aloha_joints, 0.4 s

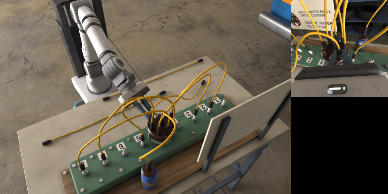R joints 8 5 100 44 21 -50, 686 -30 191, 86 13 -49, 15 -99 0, 15. Torso joints 196. Base. Camera 1095 -310 867, -55 36 -76, 57 82 -3
[0.136, 0.084, 1.753, 0.773, 0.362, -0.879, 0.13, 0.196, 0.000, 0.000, 0.000]

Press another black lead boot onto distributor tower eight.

[0.132, 0.109, 1.764, 0.748, 0.357, -0.864, 0.00, 0.196, 0.000, 0.000, 0.000]
